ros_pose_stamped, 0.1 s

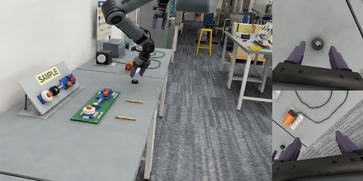R 339 -409 307, 8 3 -100, -38 -92 -6, 94. L 307 36 61, 37 -17 -91, -43 -91 0, 65. Base. Camera -288 1481 508, 36 -87 -33, -92 -40 6
right_pose: {position: {x: 0.3387, y: -0.4091, z: 0.3065}, orientation: {x: -0.980, y: 0.193, z: -0.037, w: 0.024}}
right_gripper: {position: 0.0940}
left_pose: {position: {x: 0.3071, y: 0.0361, z: 0.0606}, orientation: {x: 0.955, y: -0.213, z: 0.202, w: 0.043}}
left_gripper: {position: 0.0652}
base: {forward: 0.0000, left: 0.0000, turn_left: 0.000}

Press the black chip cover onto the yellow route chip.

right_pose: {position: {x: 0.3387, y: -0.4090, z: 0.3064}, orientation: {x: -0.980, y: 0.193, z: -0.037, w: 0.024}}
left_pose: {position: {x: 0.3068, y: 0.0366, z: 0.0608}, orientation: {x: 0.955, y: -0.213, z: 0.202, w: 0.044}}
